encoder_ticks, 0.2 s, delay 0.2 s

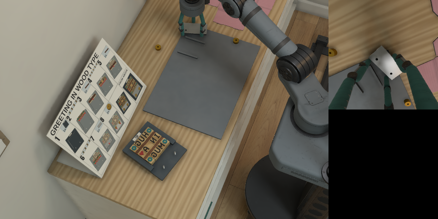R joints 45 -22 66 48 -22 77 117, 632 -312 26, 0 0 -100, 30 -95 0, 77. Torso joints 724. Base. Camera 142 825 1644, 24 -40 -88, -91 -41 -6
2561,1803,2800,2598,1800,2929,3381,77,724,0,0,2048

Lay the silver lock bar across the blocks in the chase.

2544,1821,2736,2599,1773,3007,3348,72,724,0,0,2048
